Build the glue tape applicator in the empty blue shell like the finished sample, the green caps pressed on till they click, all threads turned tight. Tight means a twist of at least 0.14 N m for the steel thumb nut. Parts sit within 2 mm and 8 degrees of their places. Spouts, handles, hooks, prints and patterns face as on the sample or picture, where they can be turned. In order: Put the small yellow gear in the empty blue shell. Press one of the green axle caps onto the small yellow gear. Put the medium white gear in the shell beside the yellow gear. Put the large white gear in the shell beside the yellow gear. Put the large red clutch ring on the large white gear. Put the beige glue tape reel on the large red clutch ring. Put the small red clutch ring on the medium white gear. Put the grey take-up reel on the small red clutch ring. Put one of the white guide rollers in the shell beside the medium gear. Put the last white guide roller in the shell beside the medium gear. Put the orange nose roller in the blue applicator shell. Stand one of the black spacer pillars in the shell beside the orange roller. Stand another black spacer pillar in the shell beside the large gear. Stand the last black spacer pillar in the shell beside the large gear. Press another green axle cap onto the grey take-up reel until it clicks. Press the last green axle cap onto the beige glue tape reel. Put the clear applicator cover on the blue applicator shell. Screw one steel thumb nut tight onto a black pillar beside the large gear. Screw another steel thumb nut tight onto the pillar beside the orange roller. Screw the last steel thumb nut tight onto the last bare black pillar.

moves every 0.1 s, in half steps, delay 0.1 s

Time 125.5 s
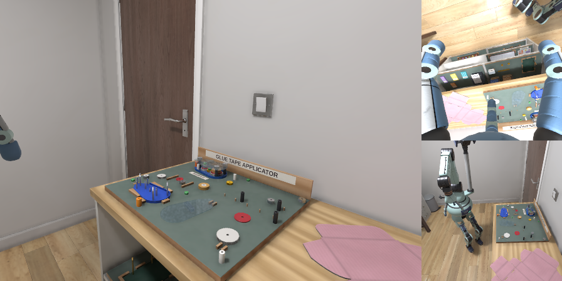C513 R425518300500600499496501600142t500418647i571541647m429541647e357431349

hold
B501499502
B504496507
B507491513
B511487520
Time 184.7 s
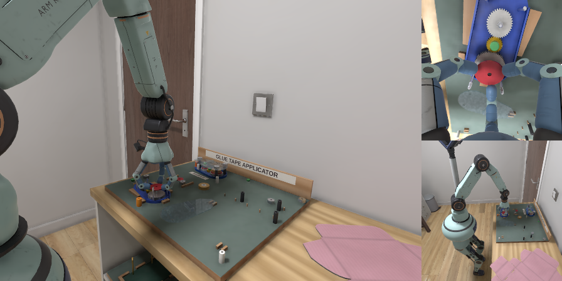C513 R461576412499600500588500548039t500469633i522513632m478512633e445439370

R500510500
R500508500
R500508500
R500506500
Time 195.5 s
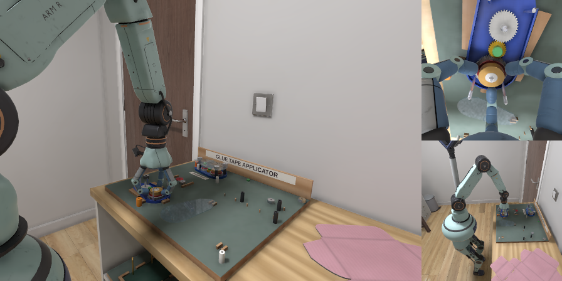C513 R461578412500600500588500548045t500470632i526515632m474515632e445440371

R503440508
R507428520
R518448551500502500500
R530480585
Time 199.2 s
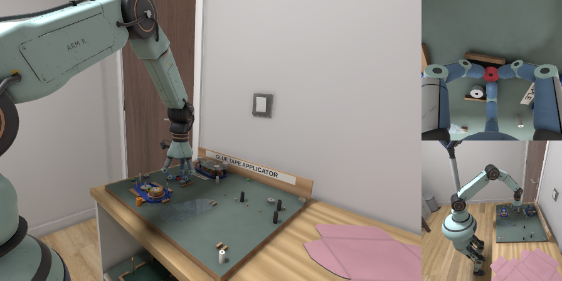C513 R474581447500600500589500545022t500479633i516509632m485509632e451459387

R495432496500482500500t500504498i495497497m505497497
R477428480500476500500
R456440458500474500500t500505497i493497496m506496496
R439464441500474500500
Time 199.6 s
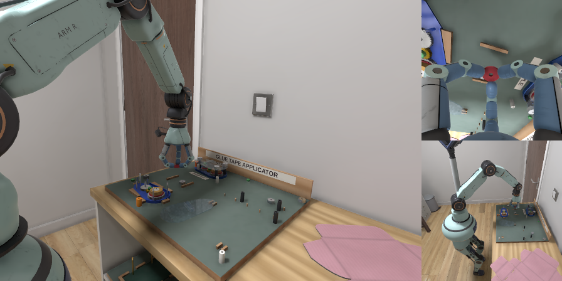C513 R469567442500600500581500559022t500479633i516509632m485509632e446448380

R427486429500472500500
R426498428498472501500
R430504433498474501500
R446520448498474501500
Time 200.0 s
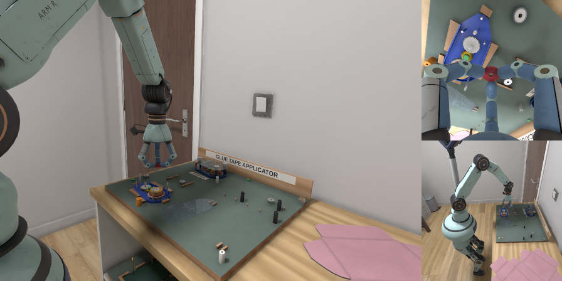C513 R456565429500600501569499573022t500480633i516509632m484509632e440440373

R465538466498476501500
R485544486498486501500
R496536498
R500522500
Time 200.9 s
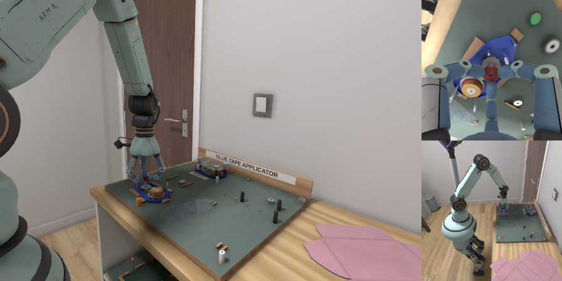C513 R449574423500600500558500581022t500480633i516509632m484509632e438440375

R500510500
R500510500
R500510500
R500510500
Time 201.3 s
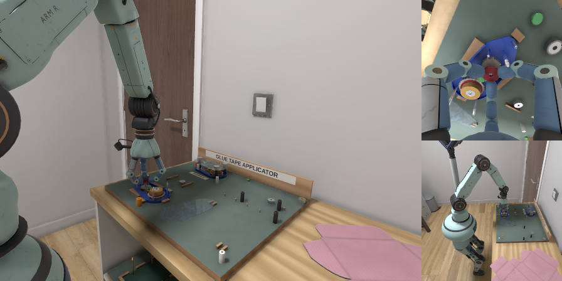C513 R449576423500600500558500581022t500480633i516509632m484509632e439441376

R500508500
R500506500
R500508500
R500510500
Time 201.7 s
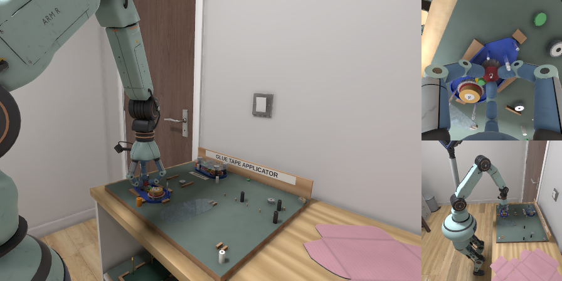C513 R449578423500600500558500581022t500480633i516509632m484509632e439442377

R500510500
R500510500
R500508500
hold
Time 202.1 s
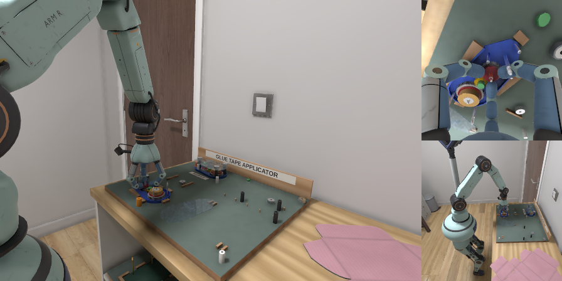C513 R449580423500600500558500581022t500480633i516509632m484509632e439444378

hold
Rt500504498i496497497m505497497
Rt500501499i498499499m502499499
Rt500499500i501501500m499501500
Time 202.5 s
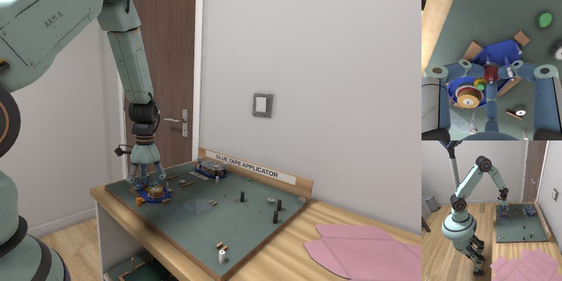C513 R449581423500600500558500581022t500480633i516509632m484509632e439444378

Rt500497500i503502500m497502500
Rt500494500i505503500m495503500
Rt500496500
hold
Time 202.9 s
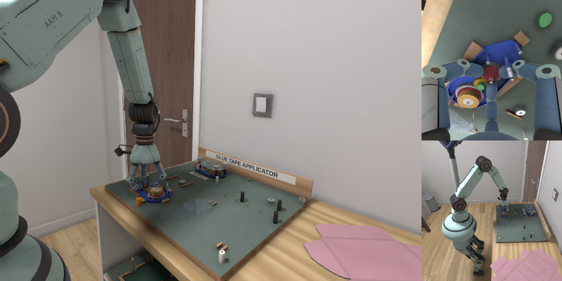C513 R449581423500600500558500581030t500475633i519511632m481511632e439444378

hold
hold
R500498500
R500494500
R500480500
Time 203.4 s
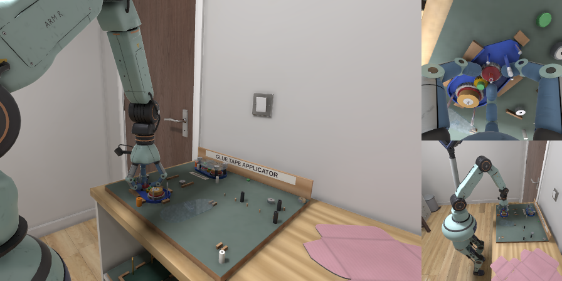C513 R449580423500600500558500581033t500474632i521512632m480512632e439444378

R500462500500498500500
R498442504500492500500
R495434514500482500500m499501500
R490456537500472500500
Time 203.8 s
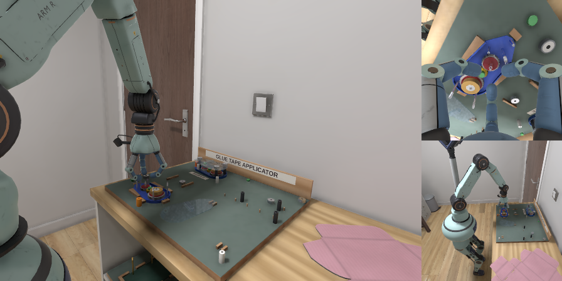C513 R448569424500600500552500585033t500474632i521512632m479512632e437438372

R484484559500466500500
R481500572498462501500i501500500
R481504572500462500500
R482512563501462502500
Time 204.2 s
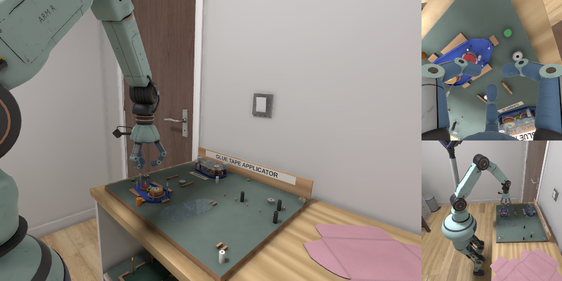C513 R445567437500600500531500595034t500474632i521512632m479513633e435441376

R484524552501462502500
R490536537500462500500
R494542522502462499500
R499534508503462500500
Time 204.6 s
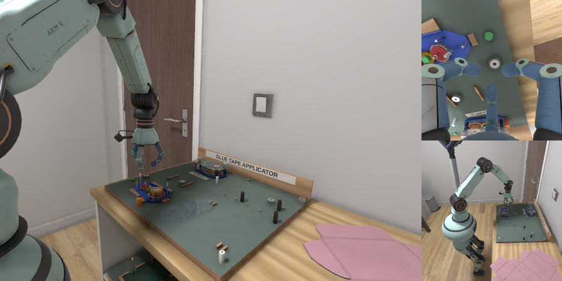C513 R442574447500600499499501600035t500474632i522512632m479513633e434450386

R500524503501464502500
R500514500500478500500
hold
hold
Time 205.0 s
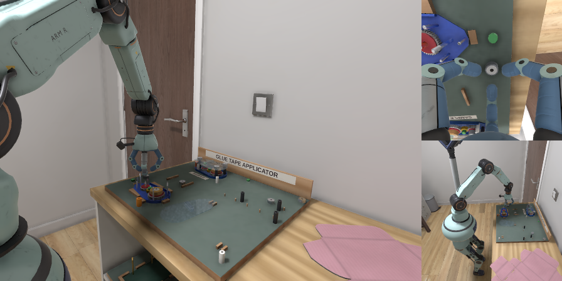C513 R442577447500600500481500598035t500474632i522512632m479513633e434452387

hold
R500514500t500502499i498499499m502499499
R500526500t500504499i495497498m505497498
R500528500t500502499i498499499m502499499
R500522500t500503499i496498498m504497498
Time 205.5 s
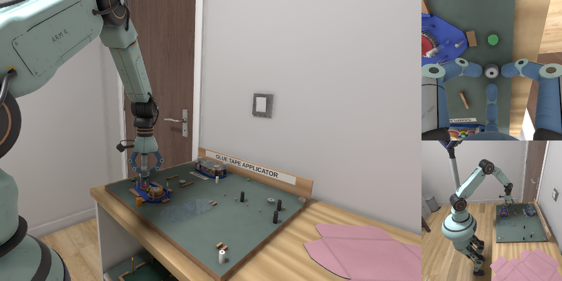C513 R442580447500600500481500598031t500476632i520511632m480512632e435454389

R500512500t500500501i501501501m498501501
hold
Rt500499501i502501502
hold
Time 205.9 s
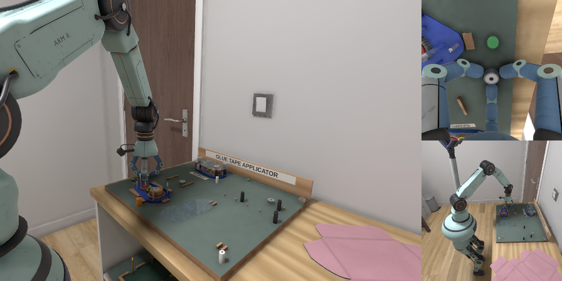C513 R442583447500600500482500598028t500478632i519511631m481511632e435456390

Rt500505501i496498501m504498501
Rt500505500
Rt500505500i496498500
Rt500504500i495497500m505497500
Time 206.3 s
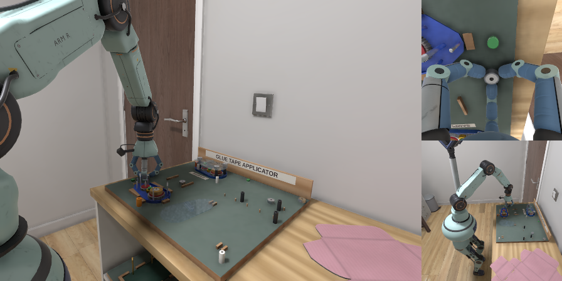C513 R442583447500600500482500598022t500482633i517510633m483510633e435456390

Rt500504500i495497500m505497500
Rt500499499i499499499m501499499
Rt500501497i496498496m504498496
Rt500503496i494496494m507496494
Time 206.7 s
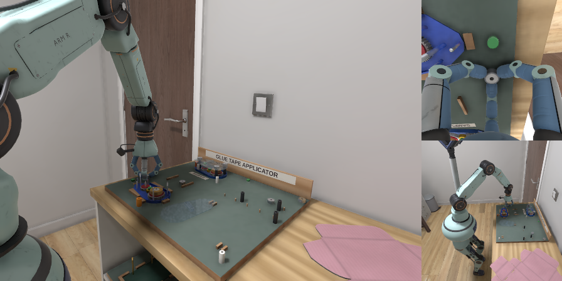C513 R442583447500600500482500598020t500482633i515509633m484509634e435456390

Rt500505497i493496495
hold
Ri494497497
hold
hold
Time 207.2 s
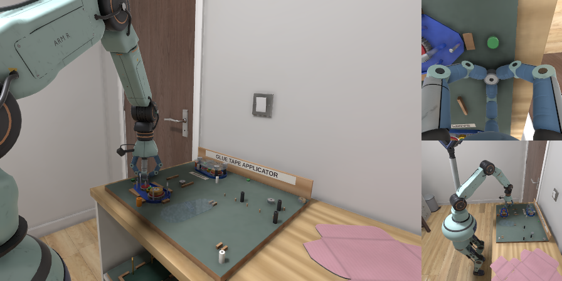C513 R442583447500600500482500598018t500483631i514508632m485508632e435456390

R500488500
R500476500501502502500
R500464500501512502500
R502456499500522500500
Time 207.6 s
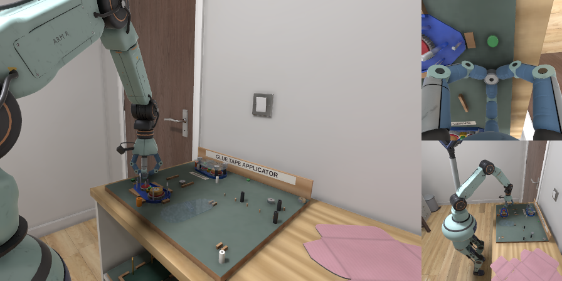C513 R442581447500600500482500598018t500483631i514508632m485508632e435454389

R501448494499530498500
R504446485499534498500
R508456467500534500500
R514470452500534500500
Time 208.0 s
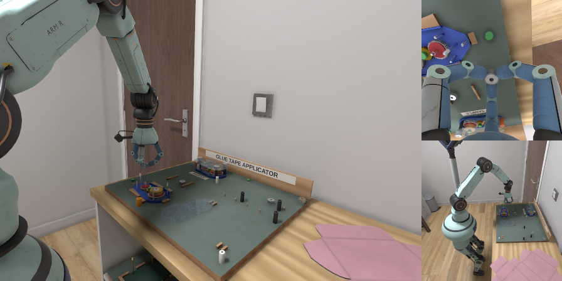C513 R443569445500600500506500600018t500483631i514508632m485508632e434445381

R515486444500534500500
R515494439498534501500
R515498439498534501500
R514502442499536498500
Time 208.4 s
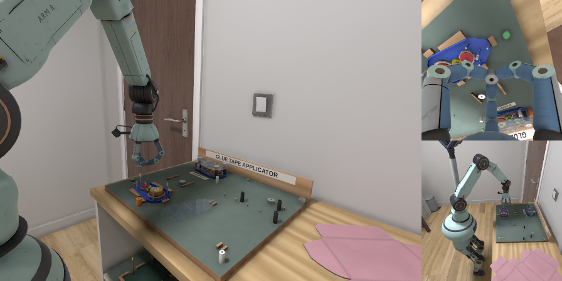C513 R446566434500600501528500596018t500483631i514508632m485508632e435440375

R513512453499536498500
R508520467500532500500
R504526485498524501500
R501528494497514500500
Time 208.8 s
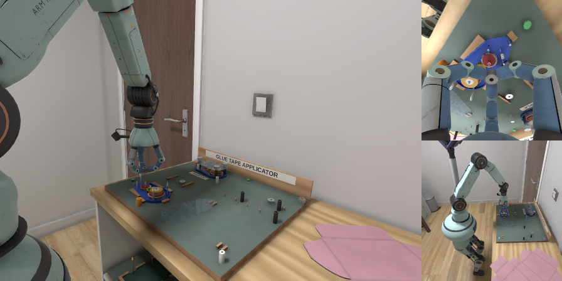C513 R448569423500600501554500584018t500483631i514508632m485508632e437438372

R500518500500506500500
R500506500
hold
hold
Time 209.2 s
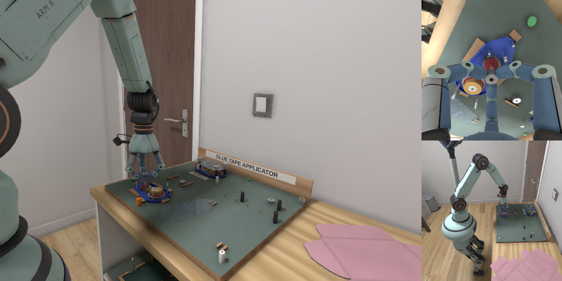C513 R448572423500600500558500581018t500483631i514508632m485508632e438439373

hold
R501504502
R500508500
R500510500
R500510500
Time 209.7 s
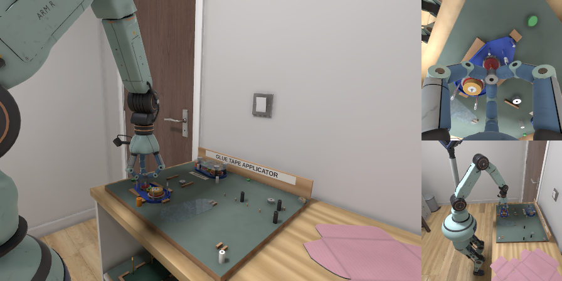C513 R448573423500600500558500582018t500483631i514508632m485508632e438439374

R503510500
R502510499
R500510500
R500510500i494497496m506496496
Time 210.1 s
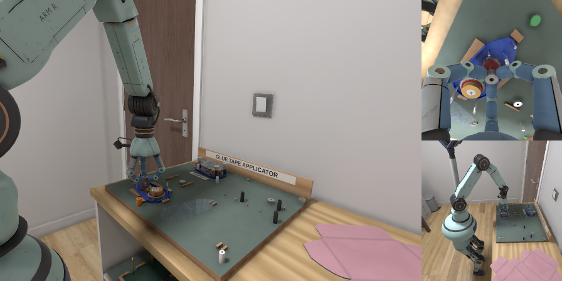C513 R448575423500600500558500582018t500483631i514508632m485508632e438441375

R500510500
R500510500
R500508500
R500506500
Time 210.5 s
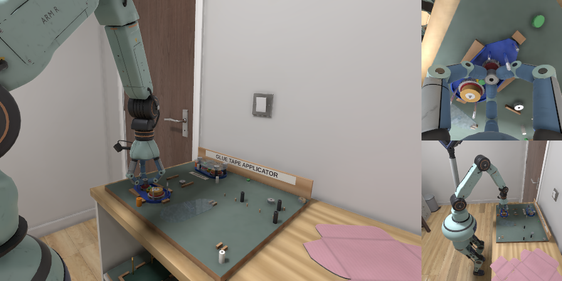C513 R448577423500600500558500582018t500483631i514508632m485508632e439442376

R500506500
R500508500
R500508500
R500510500
